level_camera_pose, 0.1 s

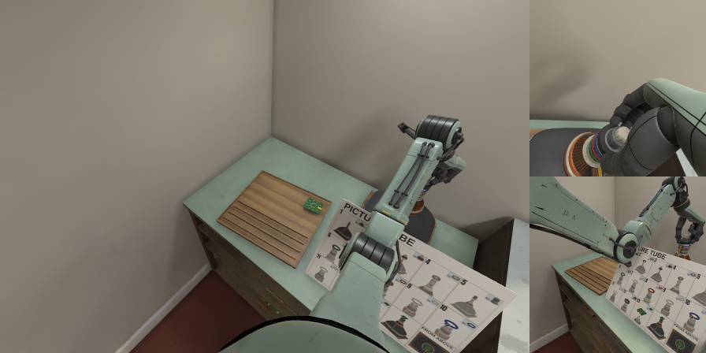R 513 557 514, -1 100 2, 96 0 29, 44, tips 19 24 149, 31 86 150, 8 87 150, -13 51 67. Base. Camera 819, 0 72 69, 100 0 0
R628639379499600502596500529044t500500500i500500500m500500500r500500500 B500500500

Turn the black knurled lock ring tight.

R628639379499600501600501493029t503519496i498489498m500492498
